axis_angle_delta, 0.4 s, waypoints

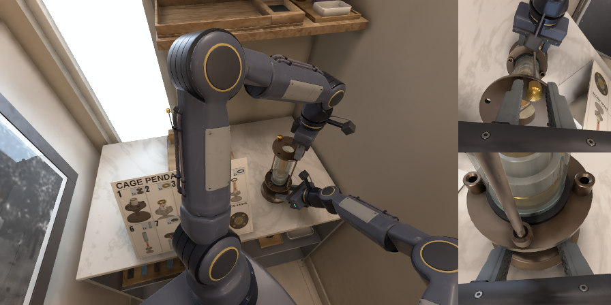R 454 287 767, -8 71 -70, 99 12 0, 50. L 448 279 1029, 0 -1 -100, -94 -34 0, 26. Base. Head 54 50. Camera 17 63 1541, 38 52 -77, 81 -59 0

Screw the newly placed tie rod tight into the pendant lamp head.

right position: -0.1 0.0 -0.8; rotation: -0.99 -0.07 0.08 0.7; gripper: 5.0
left position: 0.0 0.1 0.0; gripper: 2.0
base: 0.0 0.0 0.0
head: -0.2 0.0
